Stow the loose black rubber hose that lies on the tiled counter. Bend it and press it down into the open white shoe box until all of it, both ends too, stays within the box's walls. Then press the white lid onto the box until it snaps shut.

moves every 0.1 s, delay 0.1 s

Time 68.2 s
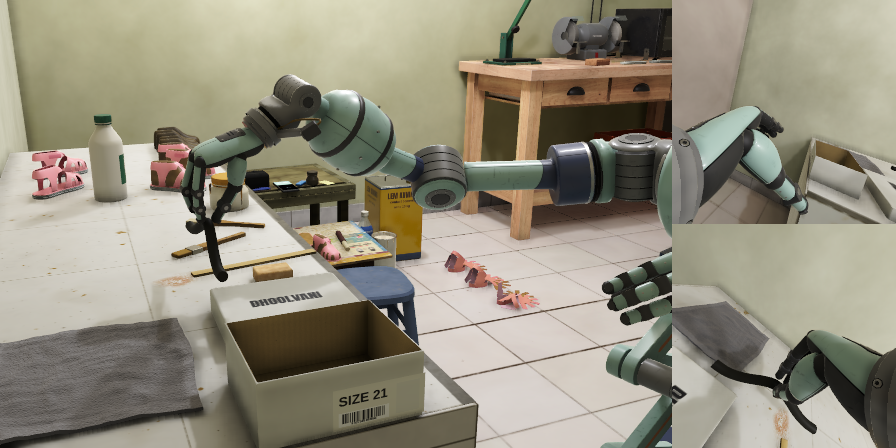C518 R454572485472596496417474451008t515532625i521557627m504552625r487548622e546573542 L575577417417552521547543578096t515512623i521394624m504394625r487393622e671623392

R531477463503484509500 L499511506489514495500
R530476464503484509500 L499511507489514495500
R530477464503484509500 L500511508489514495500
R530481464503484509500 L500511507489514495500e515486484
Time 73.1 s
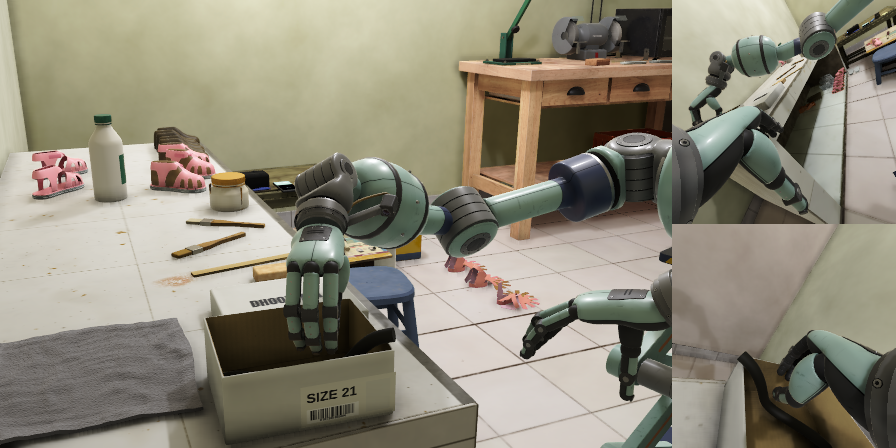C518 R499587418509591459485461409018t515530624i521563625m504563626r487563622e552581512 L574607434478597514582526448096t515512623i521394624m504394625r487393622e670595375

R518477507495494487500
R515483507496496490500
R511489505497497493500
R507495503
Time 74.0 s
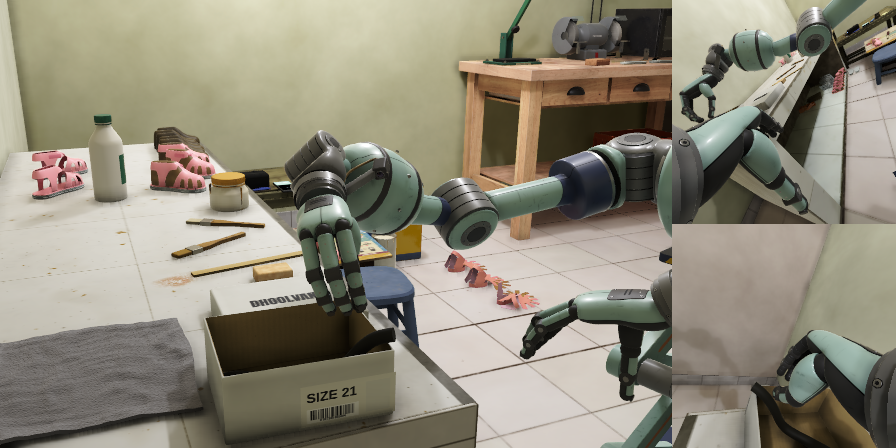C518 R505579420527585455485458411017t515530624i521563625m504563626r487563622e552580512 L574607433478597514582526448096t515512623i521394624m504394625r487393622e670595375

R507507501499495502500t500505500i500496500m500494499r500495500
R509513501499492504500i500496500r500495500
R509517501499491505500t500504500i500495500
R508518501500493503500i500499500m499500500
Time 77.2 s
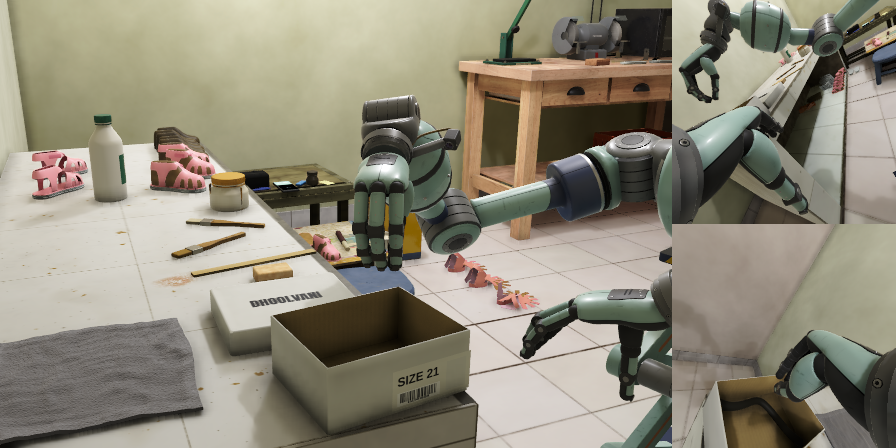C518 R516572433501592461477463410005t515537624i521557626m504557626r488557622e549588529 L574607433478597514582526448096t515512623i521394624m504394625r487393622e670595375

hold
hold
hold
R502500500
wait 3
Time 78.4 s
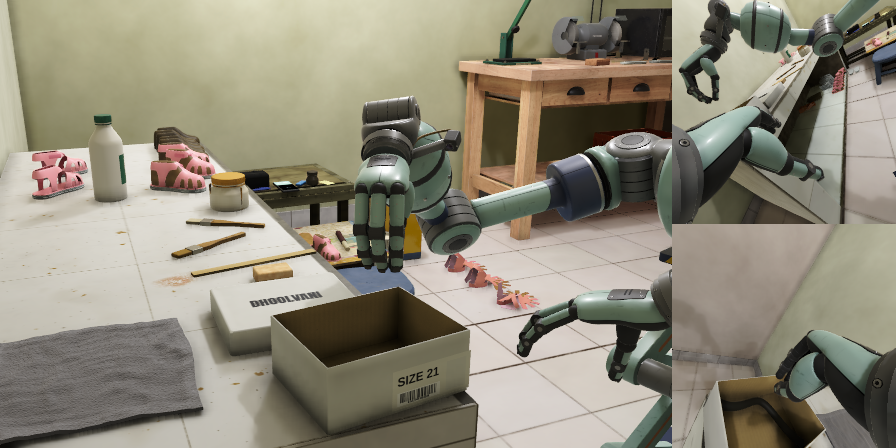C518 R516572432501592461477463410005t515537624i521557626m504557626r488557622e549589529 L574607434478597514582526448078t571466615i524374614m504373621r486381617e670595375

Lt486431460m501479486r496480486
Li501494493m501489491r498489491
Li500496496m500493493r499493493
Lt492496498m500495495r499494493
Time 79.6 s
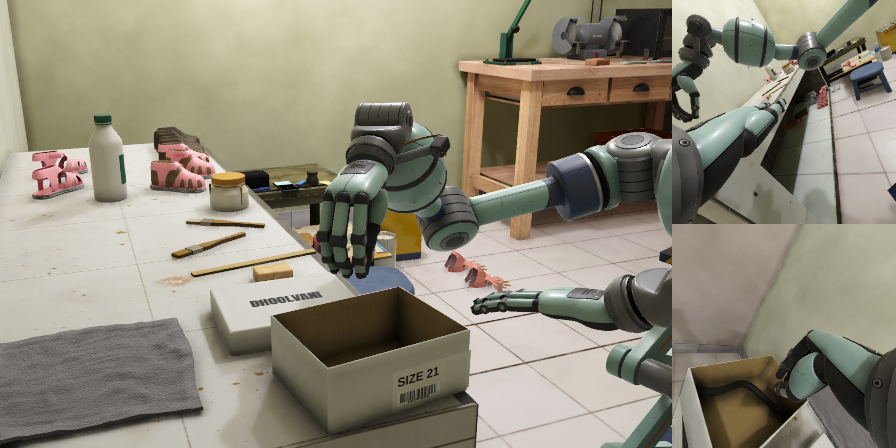C518 R504577439494595468455469416005t515537624i521557626m504557626r488557622e549588532 L566612450480594527567533434030t555396574i527355595m504347602r482355597e658600384

R472510515505517499500 L482509538506515502500
R472510515505517498500 L481509539505515502500i500500499
R473510514504516498500 L481510539505515502500i500499498
R473510514504516499500 L482510539506515502500
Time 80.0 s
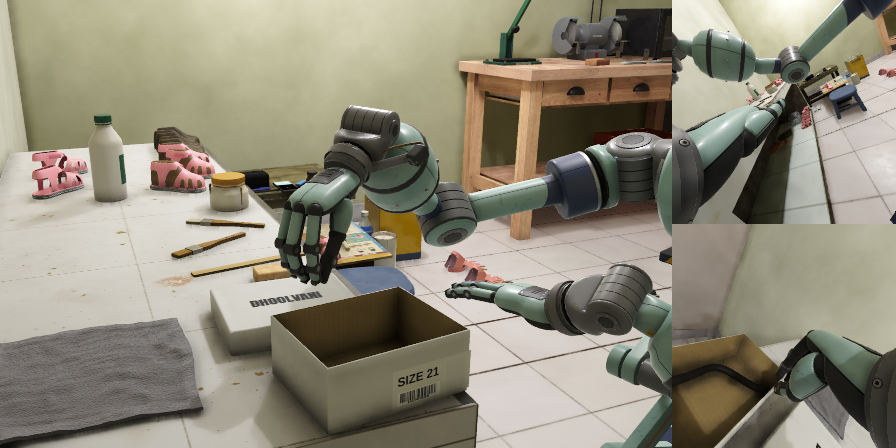C518 R491582445490597476435476428005t515537624i521557626m504557626r488557622e548586533 L558616467485591539550541423029t555396574i527358599m504347602r482355597e646605397

R472510514504517499500 L483509536506514502500i500498497
R472510514504517499500 L485507532505513502500e474499535
R472510514505516499500 L489506526504510502500i500497497e479493526
R472510514505516499500 L492503518502506502500e485492518
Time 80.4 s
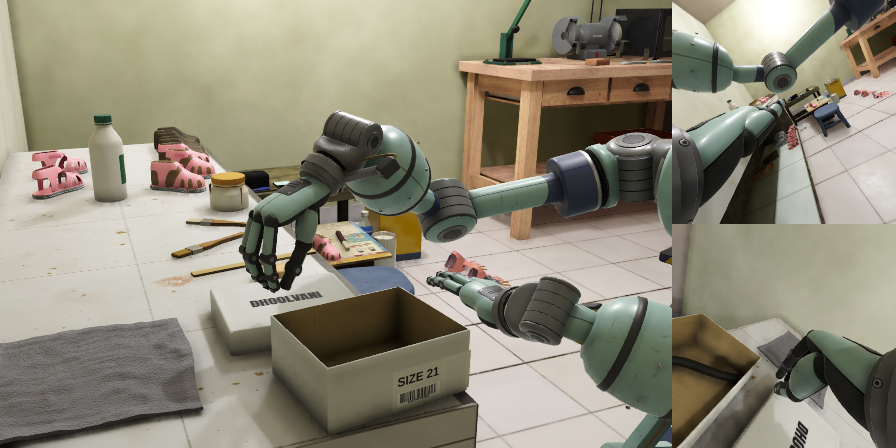C518 R478587451487598486419481444005t515537624i521557626m504557626r488557622e548583530 L551619481492587548533548419029t555396574i526358600m504347602r482355597e635605410

R475509513504515499500 L496501509501503501500i500497497e491495511
R478508512503514499500 Li500498497
R483506510503511500500 L501500501
R489503507502507500500
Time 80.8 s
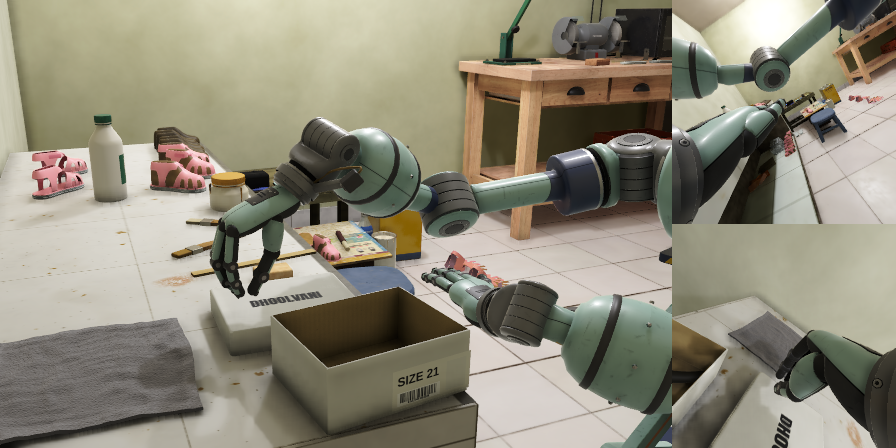C518 R468591456487599493409486460005t515537624i521557626m504557626r488557622e548579526 L550620483492587549531549419029t555396574i526357598m504347602r482355597e634603412

R495502504501504500500 Li501499498
Li501499498
hold
hold
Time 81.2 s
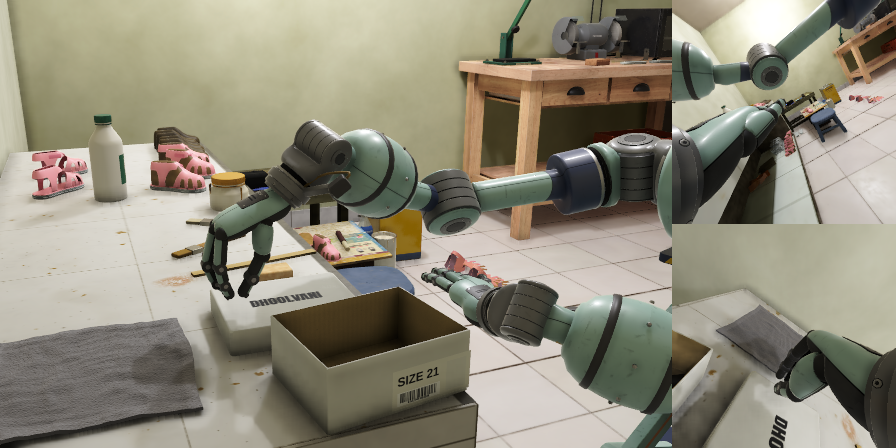C518 R466591457487599495408486464005t515537624i521557626m504557626r488557622e548579525 L550620483492587549531549419028t555396574i527359600m504347602r482355597e634603412

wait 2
L502498500
Li500497497
hold
Li500497497
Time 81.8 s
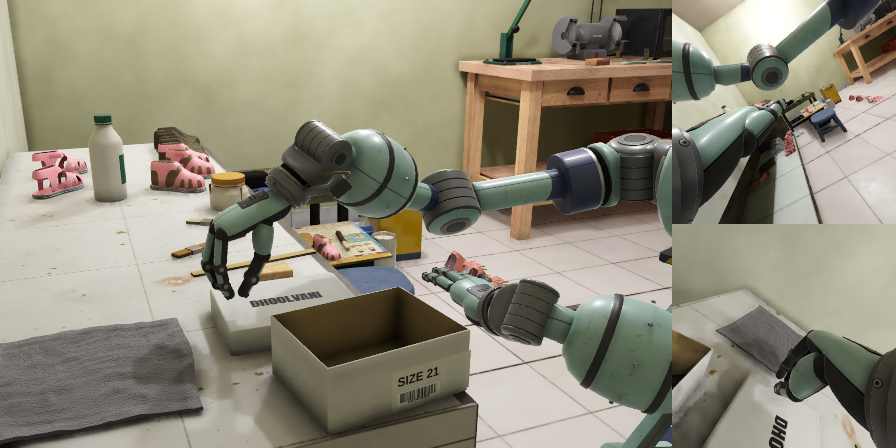C518 R466591457487599495408486463005t515537624i521557626m504557626r488557622e548579525 L550620483492587549531549419029t555396574i527357598m504347602r482355597e634603411

Li500498497
Ri500501500
Rt514506499i501509502m500505502r500501500
Rt537520491i503545499m499531506r498515504 Li500499498
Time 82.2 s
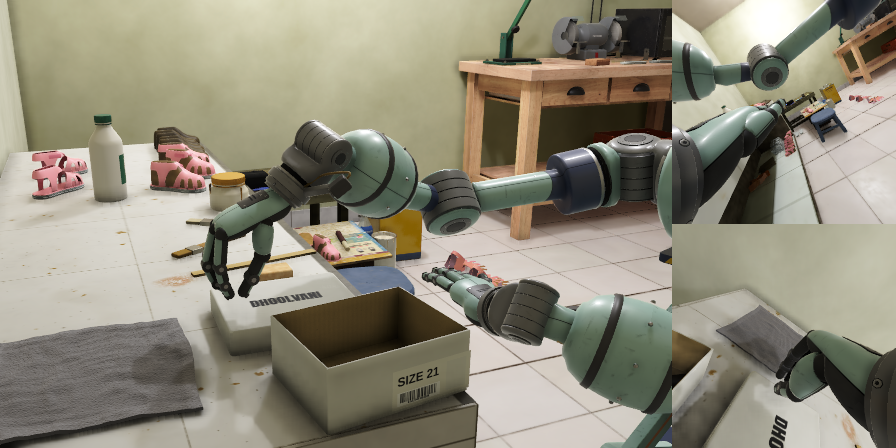C518 R466591457487599495408486463006t518538624i521559626m504558626r488558622e548579525 L550620483492587549531549419029t555396574i527358598m504347602r482355597e634603411

Rt547536477i504564489m499565498r496543502 Li500499498
Rt536548462i505573470m500577485r495572486 Li500498497
Rt507551457i503547472m501565472r497566477 Li500498497
Rt494535469r499541479
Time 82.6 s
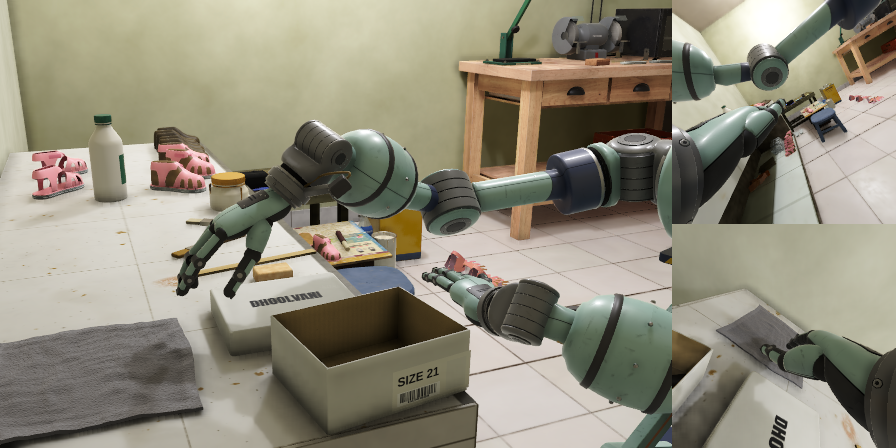C518 R466591457487599495408486463036t568586589i526636605m503637617r483624614e548579525 L550620483492587549531549419028t555396574i526359600m504347602r482355597e634603411

Rt493515487i500504496m501510491
Rt497503498i499491507m501497502r500506494
Rt501498501i498470515m501479513r501494504
Rt504496503i497451509m501457512r502470512
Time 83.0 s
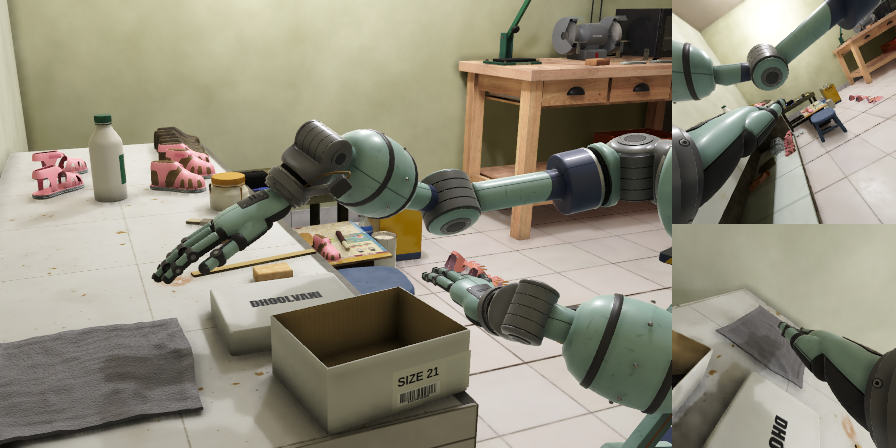C518 R466591457487599495408486463020t560601575i526630608m504643611r483639603e548579525 L550620483492587549531549419028t555396574i526359600m504347602r482355597e634603411

Rt504495503i498455499m500448503r503452507
Rt504496503i499468491m500457493r503452498
Rm500477492r502470493
Rr501486496
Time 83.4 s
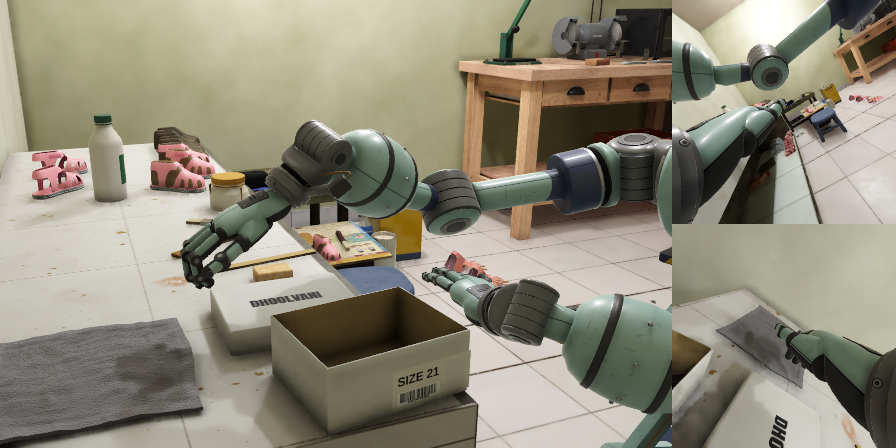C518 R466591457487599495408486463000t565597579i524582605m505587612r486585608e548579525 L550620483492587549531549419028t555396574i526359600m504347602r482355597e634603411

Rt500499501m500497499r500493498
hold
R501504501 L499500502
R501511501 L495501503e493494507
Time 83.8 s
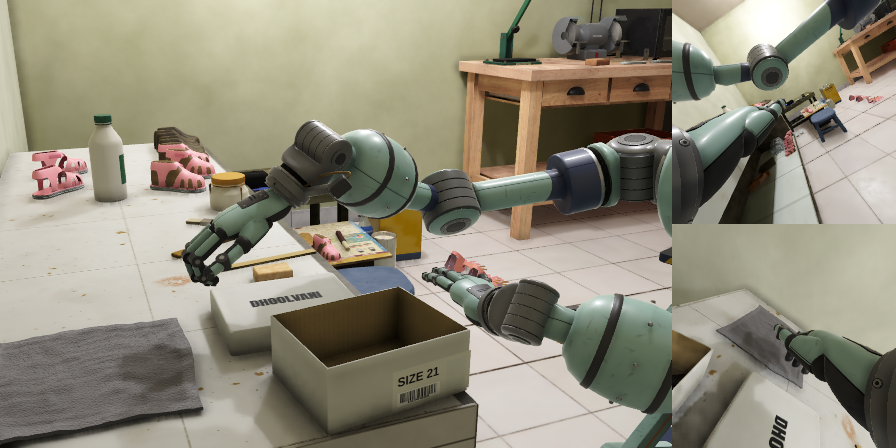C518 R466592457487599495408486463000t564596580i524580605m505585611r486578606e548579525 L550620483492587549531549419028t555396574i526359600m504347602r482355597e633603412

R500520501 L491502506e490488509
R500526501 L488502507e487486512
R501528501 L487503508e486487516
R502528501 L487504508e486488518
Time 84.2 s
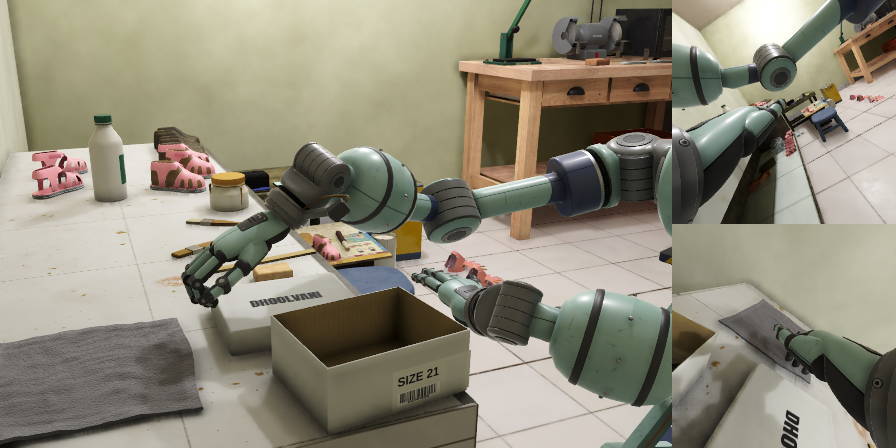C518 R466602457487599495408486463000t565596580i524580605m505584611r486578606e549585527 L545621486492587549531549419028t555396574i526359600m504347602r482355597e629598415

R505522502 L489503508e487490519
R509516503 L491502506e490491517
R514509505 Le493494511
R519504507 L499498502
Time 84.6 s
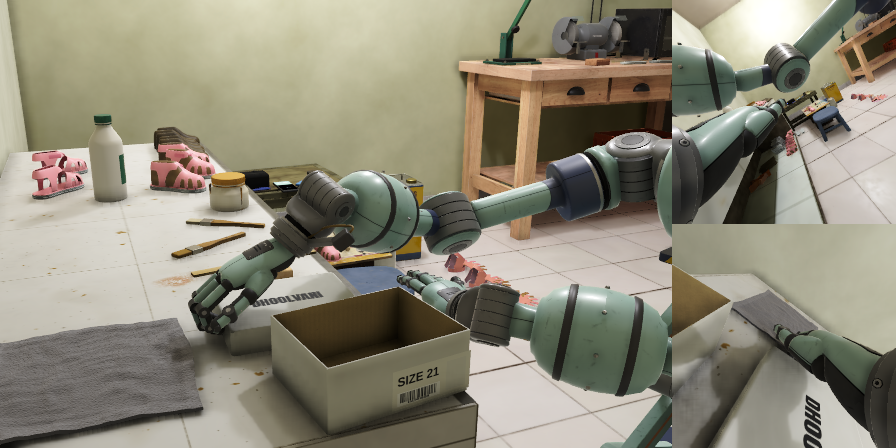C518 R469610458487599495408486463000t565596580i524580605m505584611r486578606e550591530 L540623488492587549531549418028t555396574i526359600m504347602r482355597e626594419

R523500510e501509514 L501499500
R526499510
R526499510
R526499509
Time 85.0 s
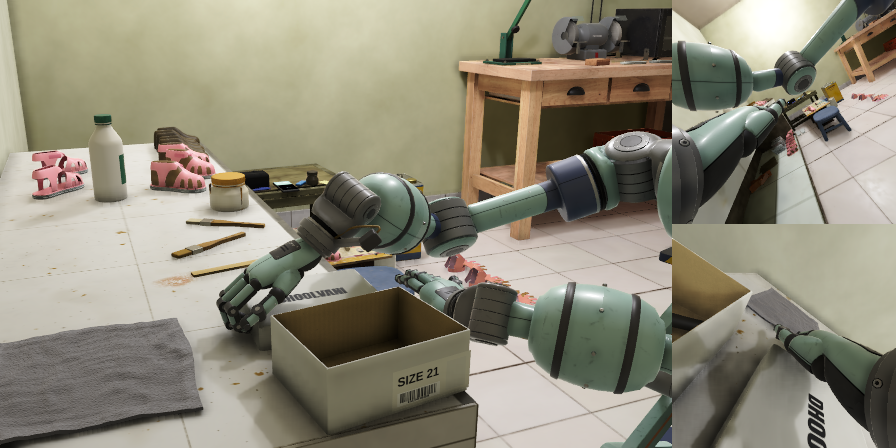C518 R479610462487599495408485463000t565596580i524580605m505584611r486578606e550595540 L540622488492587549531549418028t555396574i526359600m504347602r482355597e626594419

R523499509 L500499500e495496507
R521499508 L498499500e495493508
R516499506 L495499498e493493512
R511499504 L493499497e490492517
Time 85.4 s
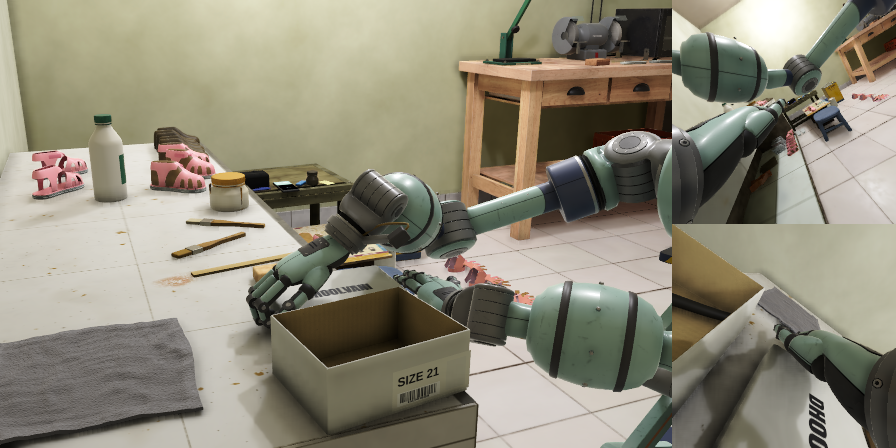C518 R487610465487599495408486464000t565596580i524580605m505584611r486578606e551598546 L538623487492587549531549419028t555396574i526359600m504347602r482355597e625591420

R506499503 L494499498e492492516
R505499502 L496498498500500500500
Ri499497500r501496499 L498499497
Rr501494498
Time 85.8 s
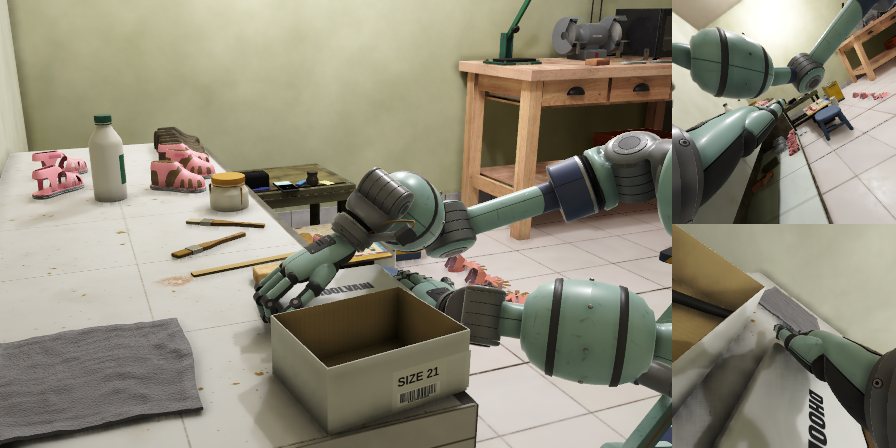C518 R488610466487599495408486464000t565596580i523585605m505585611r486583607e551598547 L536623487490587549530550418028t555396574i526359600m504347602r482355597e624590422

Ri499494499r501493498
Ri500493499m500499499r501492498
Ri500493499r501491497
R503498499i500492499r501490497 L501497498
R502495498m500499500r501490497 L501494497e494491511
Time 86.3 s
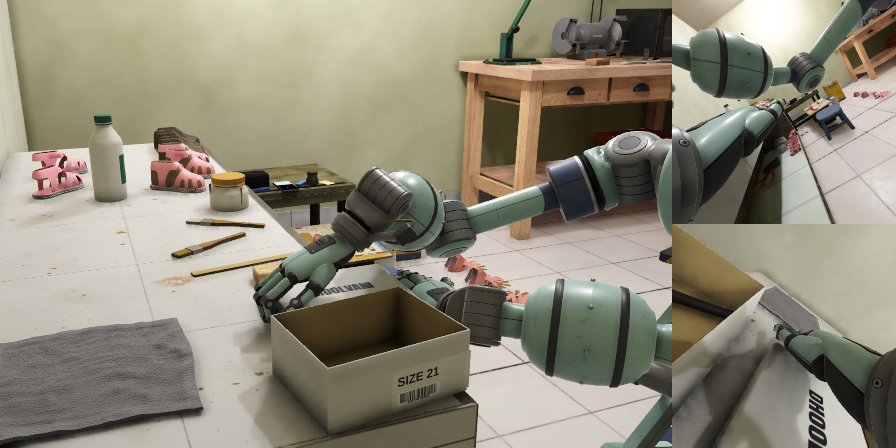C518 R488610466487599495408486464000t565596580i523583605m505584611r486582606e551598546 L536623487489587549530550418028t555396574i526359600m504347602r482355597e624590421

R502490497i500493498 L501489497e493486509
R504485497i500494498r501491497 L501484496
R505479496i500494498 L501478495
R505472495m500501500 L501473493
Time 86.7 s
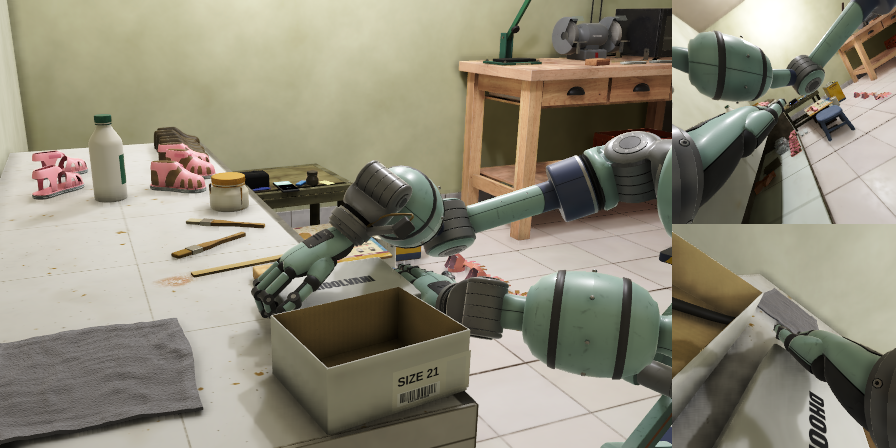C518 R488606465488599495408487464000t565596580i523580605m505583611r487579606e550595544 L537618487490587549530550418028t555396574i526359600m504347602r482355597e624585419

R506467493 L502468491
R506464491 L502465489
R507465487500499502500 L502466486500500497500
R509468483i499496499 L503471483501500498500e498484499
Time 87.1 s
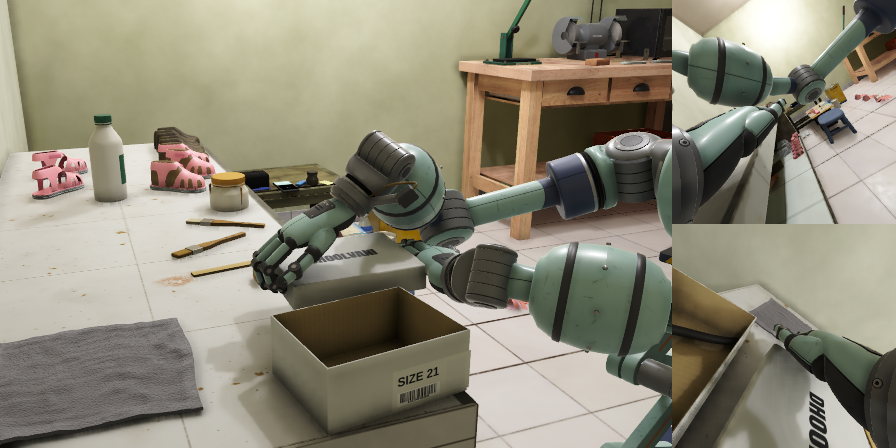C518 R488593461488599495408487463000t565596580i523580604m505584611r487578605e548588538 L537605483489587549530550418028t555396574i526359600m504347602r482355597e625578415

R511474477501499503500 L504478478501499499500
R512479471501498504500 L505484474501498499500
R514486466501497504500 L505492470502498500500
R515491463501496505500 L505499467502498501500
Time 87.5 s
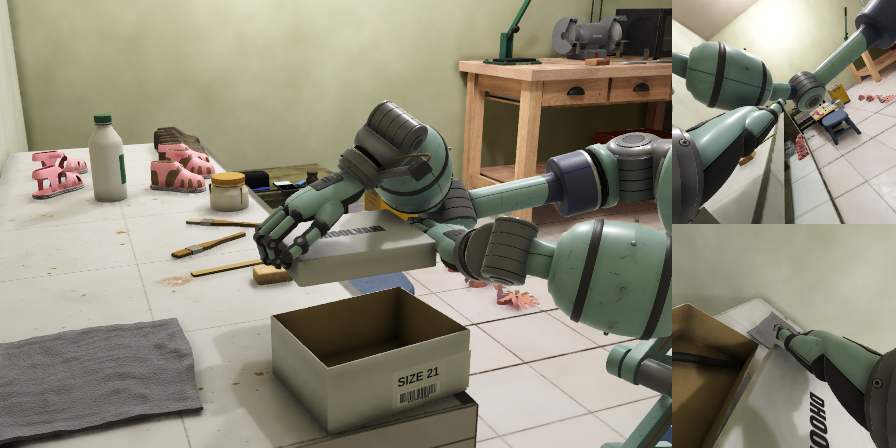C518 R491583451484599496409484461000t565596580i523580604m505584611r487578605e549583527 L539597475485586549530551420028t555396574i526359600m504347602r482355597e629576406

R516496460501496506500e505492468 L505503465502497502500
R517497458501496506500i500497500r500493498 L506505463502496501500
R517498457501496506500 L506506463502496501500
R517498458501496506500 L505506463502497502500
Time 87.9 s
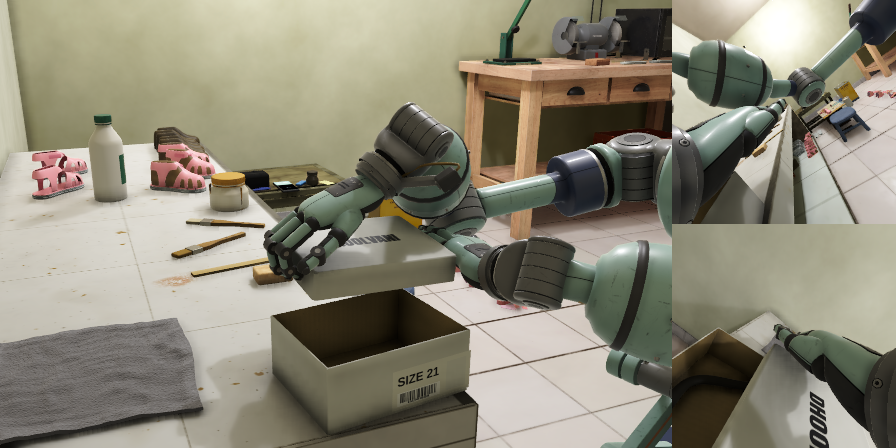C518 R496582435478598496413479456000t565596580i523580605m505584611r487578605e551580515 L541598461476583550531555423028t555396574i526359600m504347602r482355597e637581396

R516498461501496506500 L504506465502497502500
R515498465501496506500r501493498 L504505469501497501500
R513499470500497505500 L503503474501498500500
R512499476500498504500 L502502479501499499500
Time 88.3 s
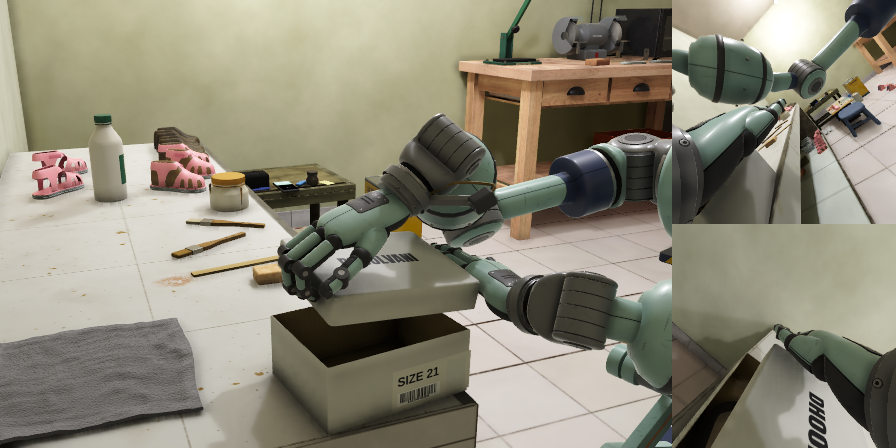C518 R500582419472596497417474451000t565596580i523580605m505584611r486578606e555578505 L543600448468581549531558425028t555396574i526359600m504347602r482355597e643585390

R509499484i501497499 L501502485501500499500
R508499490500499502500r501493498 L501501490501500498500
R506499495
hold
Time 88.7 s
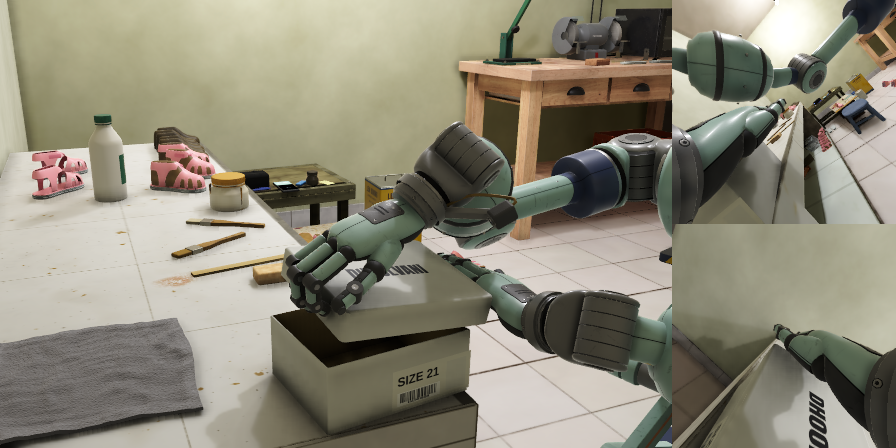C518 R502582413470595497418472449000t565596580i524580605m505584611r487579606e557576501 L544601442466580550531559426028t555396574i526359600m504347602r482355597e645587389

hold
Ri499497499
L499499498
R505502500i499498499 L499501498
R505505499 L499504498
R504509499500499501500 L499508498501500497500
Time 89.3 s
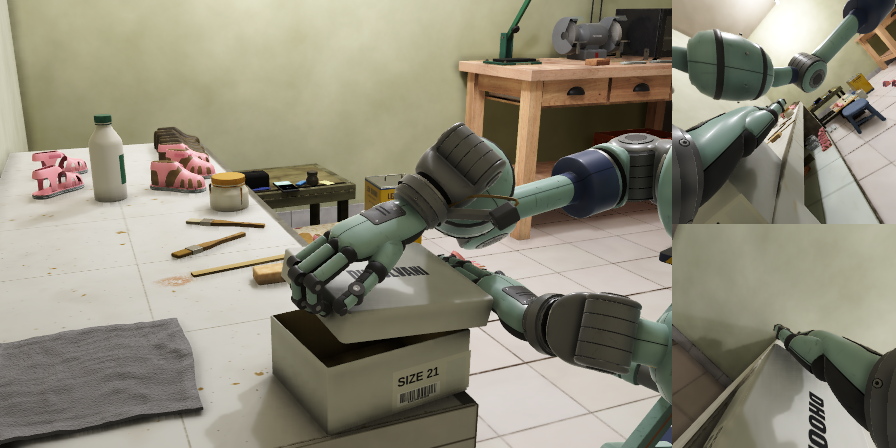C518 R502582413469595497419472449000t565596580i523581605m505584611r487579606e557577501 L544602442466580549531559426028t555396574i526359600m504347602r482355597e645587389

R504510499r501492498 L498510498e491501509
R502508502499500501500 L497509501e489501511
R501505505498500501500 L495505504499500497500
R500503507497499500500i500497500 L495503505498500496500
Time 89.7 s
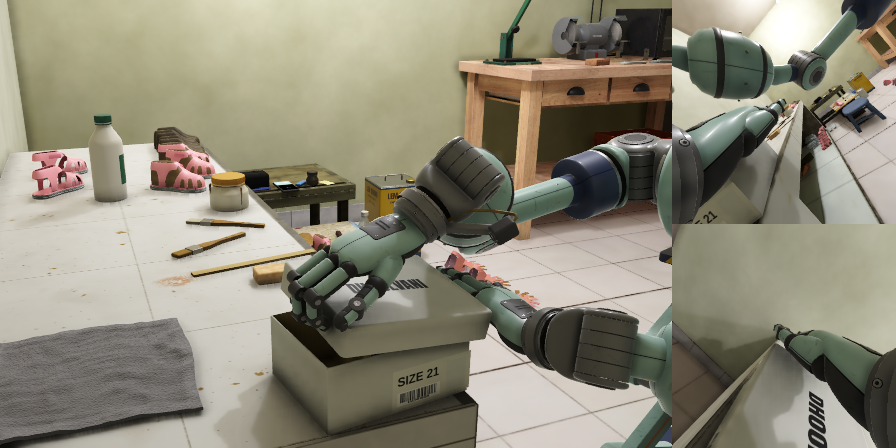C518 R502586413469595496419472449000t565596580i523581605m505584611r487579606e556580502 L543606442465580549532559426028t555396574i526359600m504347602r482355597e645589389

R500502507496499498500 L496501503497500495500
R500501506495499497500 L497501501495500494500
R500502505494499497500 L498500499494500493500
R499503502495500497500r500492497 L497500498496500492500
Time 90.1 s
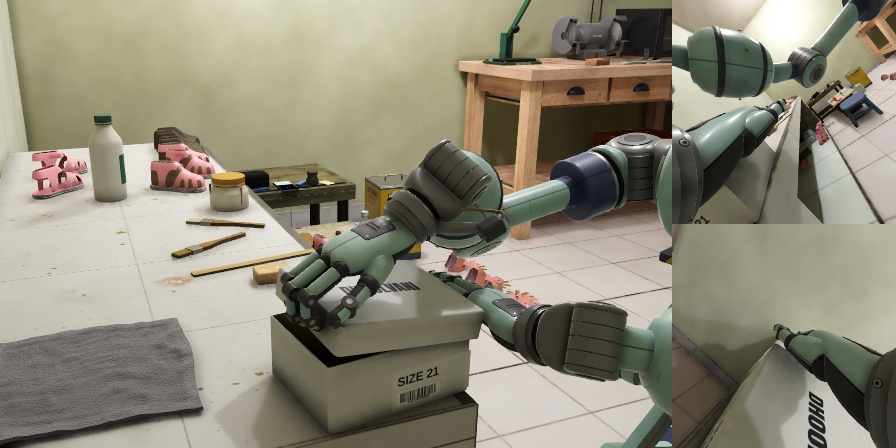C518 R500587415473596490419472449000t565596580i523581605m505584611r487579606e555582506 L542608444467584543534553423028t555396574i526359600m504347602r482355597e643585390

R498504500497500496500i500497499 L496499497498501493500
R497505497499500496500 L495499496501501493500
R497506497501501496500r501492497 L495497496502501492500
R498507497503501496500 L497496497503501491500
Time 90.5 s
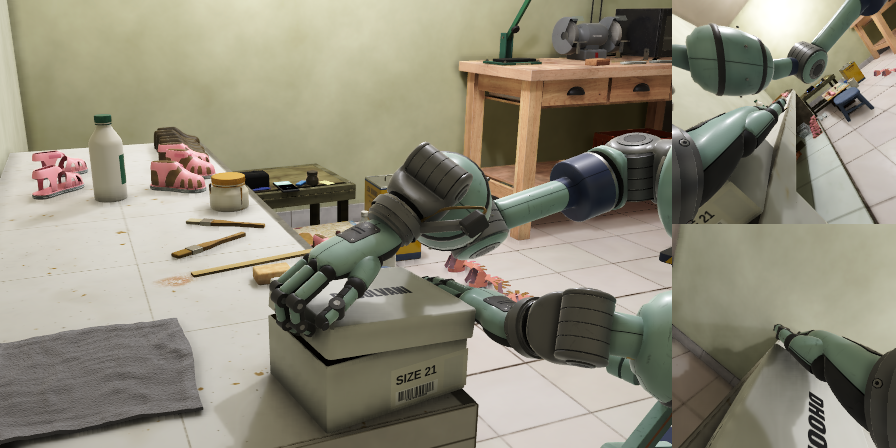C518 R497590414480597488417476450000t565596580i523580605m505584611r486578606e556582504 L540608443474587542538549422028t555396574i526359600m504347602r483355597e640583392

R500507498503500495500 L499496498504501491500
R501508499502500495500i500497500 L499498498504500492500
R502508499502500496500 L499500499503500493500
R503508499 L500503499502500494500
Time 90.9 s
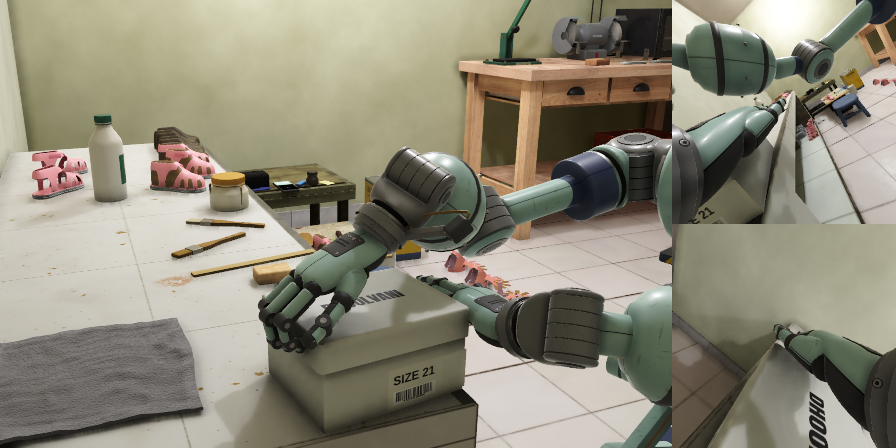C518 R496593414487599491415484450000t565596580i523580605m505584611r487578606e557579501 L540607442480587545541549423028t555396574i526359600m504347602r483355597e638582394

R504507499501500500500r501493497 L500505499502501495500r498500500
R504505500 L500506499
R505503500 L500504499
hold
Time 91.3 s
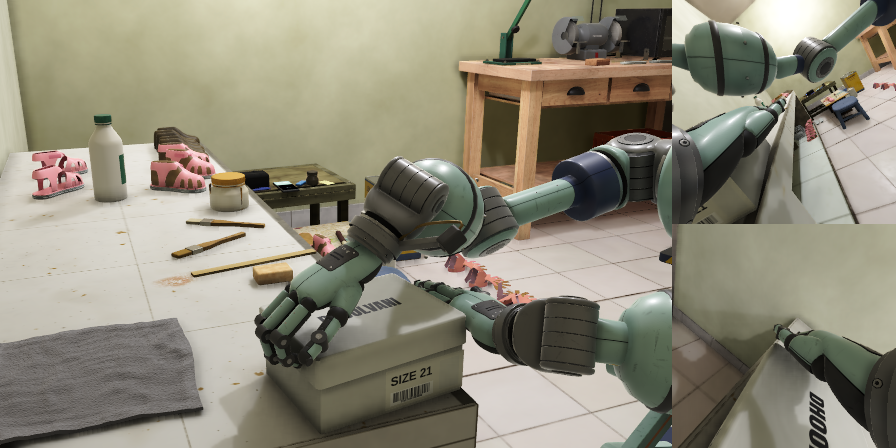C518 R495596414488599493415486449000t565596580i523580605m505584611r487578606e557580501 L540609443482587546542550424028t555396574i526359600m504347602r482355597e638583395

R505499500
Lr499501501
Rr500493497
hold
R503498499 L502499500
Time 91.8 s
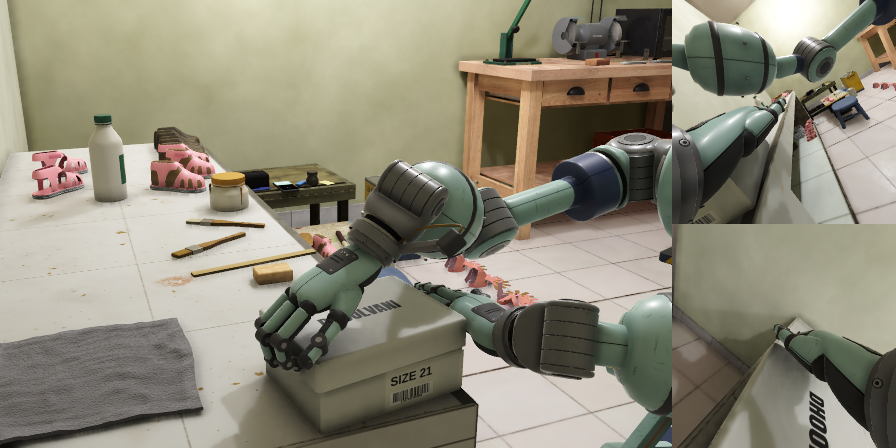C518 R495597414488599493415486449000t565596580i523580605m505584611r487579606e557580501 L540609443482587546542549424028t555396574i526359600m504347602r482355598e638583395

R502497498i499497499 L504499501
R499494498 L508500502
R497490498r500495499 L512499503r501500500e502500499
R498482499i500502501 L519496500
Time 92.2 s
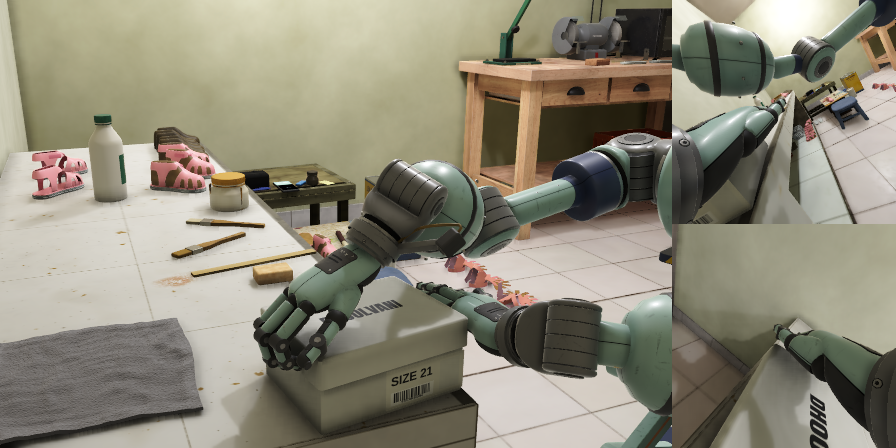C518 R494596413488599493415486449000t565596580i522578604m505584611r487573603e558578499 L542609443483587547542549424028t555396574i526359600m504347602r481356598e640583393

R502477502499500501500r500504502 L526493494500500499500
R510478509498501503500r500506502 L531492486
R518485517497501505500i501501500r500506502e491512518 L534490481
R524494523497501506500e489521527 L533490480
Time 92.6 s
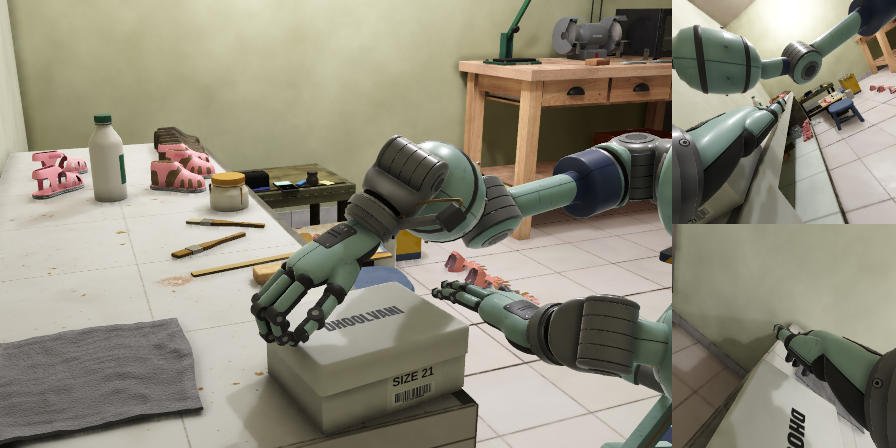C518 R496588414485598491415482450000t565596580i523580605m505584611r487576605e556578503 L553607439484587547543549424028t555396574i526359600m504347602r482356598e651583383

R528500526497502506500 L531491482
R530504528496502507500 L525493486e516499489
R531505529496501507500 L518494490
R527508525497501505500 L511496495
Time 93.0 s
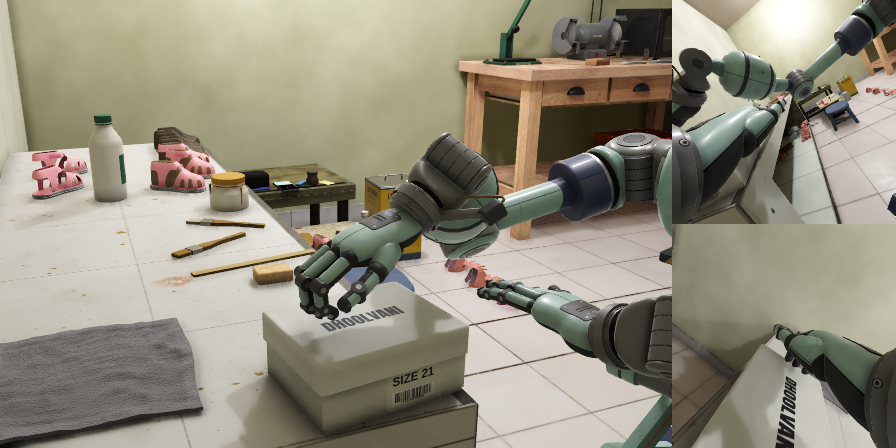C518 R507588425474596486417471453000t565596580i523580605m505584611r487578606e552589518 L564603432484587547543549424028t555396574i526359600m504347602r482356598e661582376

R521510518498501503500 L505498498
R514512511
R508513506500500501500
R504512502
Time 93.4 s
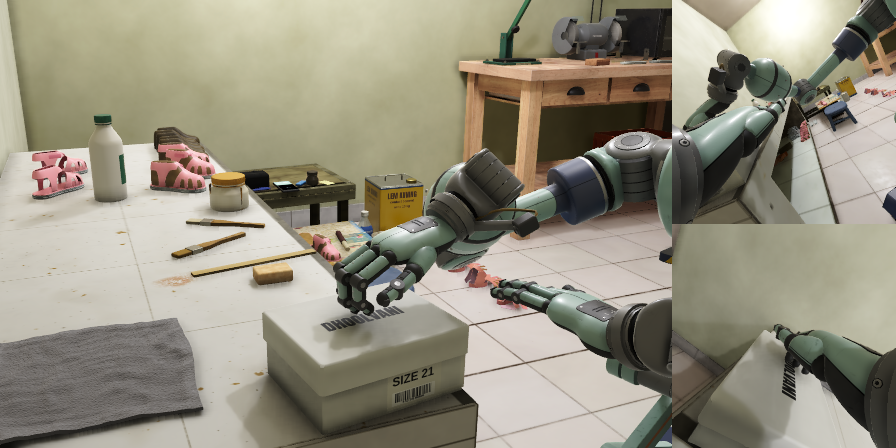C518 R515592431470594483418466455000t565596580i523580605m505584611r487578606e552595524 L566603431484587547543549424028t555396574i526359600m504347602r482356598e662582376

R502511501
R500513500m500498501
R500516500m500496502
R500519500m500496503
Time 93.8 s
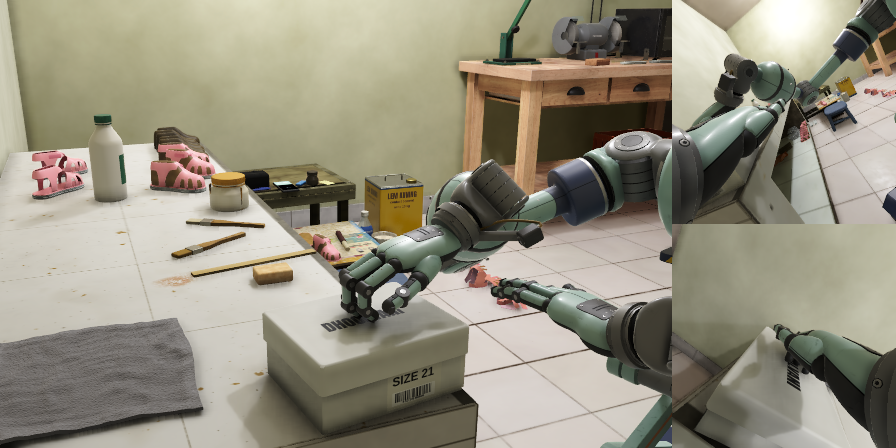C518 R515594432468593482418463456000t565596580i523580605m505587609r487578605e553597525 L566603431484587547543549424028t555396574i526359600m504347602r482356598e662582376

R500522500r500500501
R500523500
R500524500m500495504
R499524500
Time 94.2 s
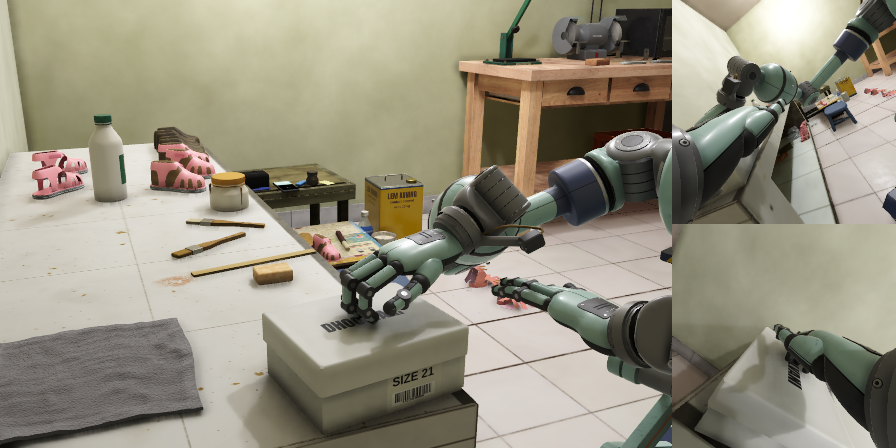C518 R515594432465592481419460456000t565596580i523581605m505589608r487580605e553598526 L567602431484587547543549424028t555396574i526359600m504347602r482356598e662582376

R499524500i499499500m501491505r500498502
hold
Rm501490506
Rm500491506r500498502
Rr500497502
Rm500490506
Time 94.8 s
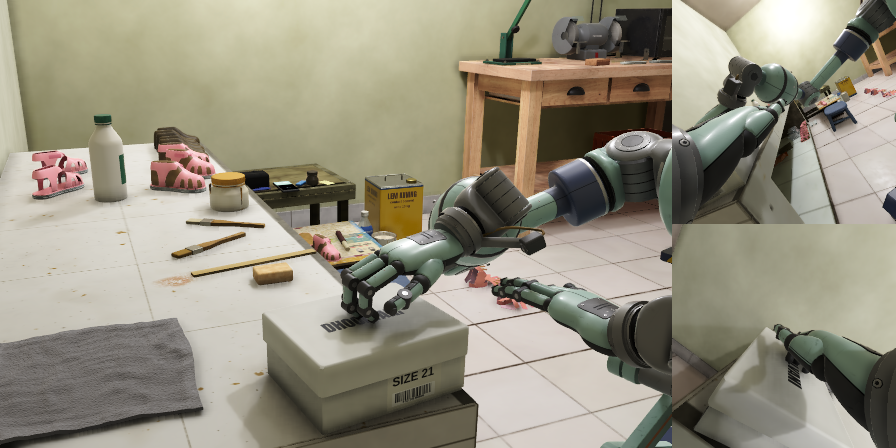C518 R515594432464591481420459456000t565596580i522580605m505588610r487579606e553598526 L567602431484587547543549424028t555396574i526359600m504347602r482356598e661582376

Ri501500500m501489506r500497502 L498502500
Rm501488506 L497503500
Rm501487505
Rm500487505
Rm500486504
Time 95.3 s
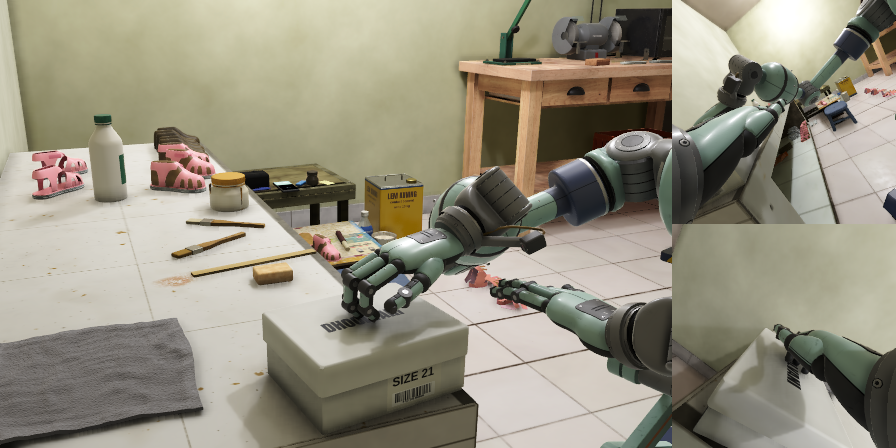C518 R515594432464591481420459456000t565596580i523580605m505587611r487578607e553598526 L566603431484587547543549424028t555396574i526359600m504347602r482356598e661582376

Rr499498500
R499523499m500485504
R498519499
R497511499
R497502499m500486503r500501499
R499492501
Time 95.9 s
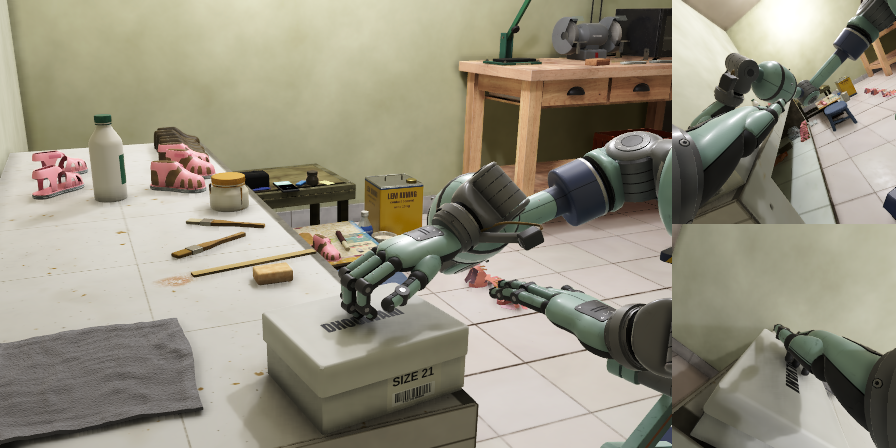C518 R514592431466592482419462455000t565596580i523580605m505581613r486577607e553596524 L566603431484587547543549424028t555396574i526359600m504347602r482356598e661582376

R502481504501501497500m500490501r501502499e497486493
R506472511499502500500m500493500
R510468519499502502500m500505498
R514471526498503504500m500509497
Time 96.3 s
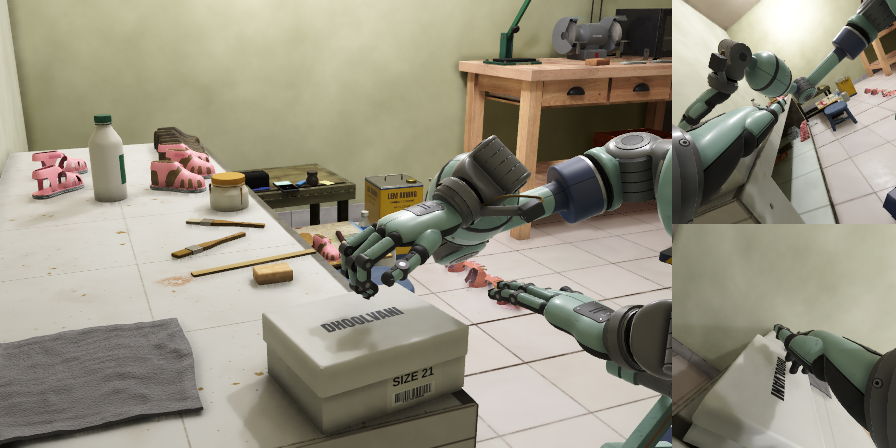C518 R516583435466593483418462457000t565596580i523580605m505572614r487579606e551591525 L566603431484587547543549424028t555396574i526359600m504347602r482356598e661582376

R516474530497504505500
R515477529497504505500m500507499
R513481525498503504500m500505499
R509486518499502503500
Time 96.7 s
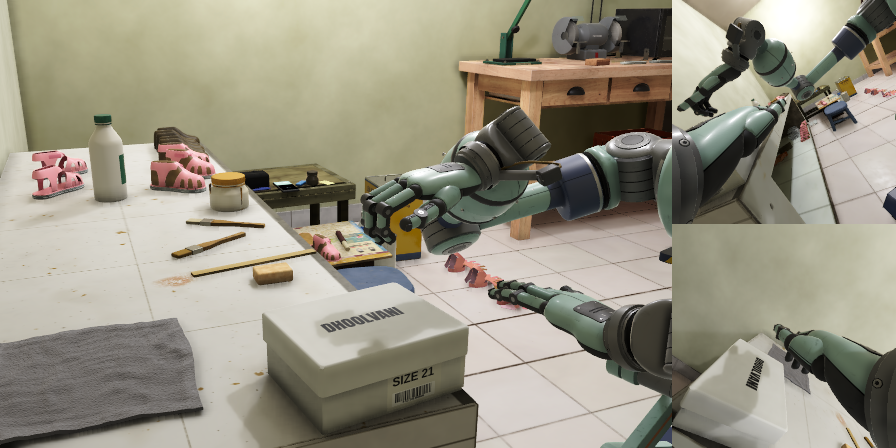C518 R522573447459589481419455463000t565596580i523580605m505582611r487579606e549590531 L566603431484587547543549424028t555396574i526359600m504347602r482356598e661582376

R506491512500502502500
R504495506500501501500
R502498502
hold
